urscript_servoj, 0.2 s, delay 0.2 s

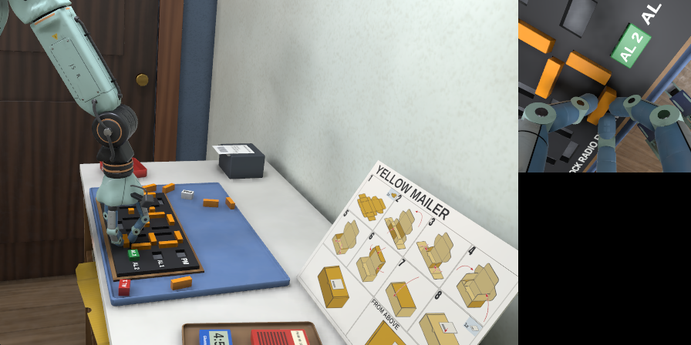R joints 8 8 131 6 28 156, 344 -43 889, 7 2 -100, -98 -19 -7, 11, tips 0 -16 147, 10 8 145, -9 8 145. Torso joints 227. Base. Camera 417 -1121 1463, 18 92 -35, 98 -15 10
servoj([0.1362, 0.1425, 2.2813, 0.1031, 0.4807, 2.7226])
rq_move(235)
set_thumb([0.000, -0.016, 0.147])
set_index([0.010, 0.008, 0.145])
set_middle([-0.009, 0.008, 0.145])
set_torso([0.227])
set_base([0.000, 0.000, 0.0000])

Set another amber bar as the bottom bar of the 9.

servoj([0.1360, 0.1403, 2.2815, 0.1023, 0.4823, 2.7235])
rq_move(208)
set_thumb([0.000, -0.024, 0.146])
set_index([0.018, 0.012, 0.145])
set_middle([-0.018, 0.012, 0.146])
set_base([0.000, 0.000, 0.0001])
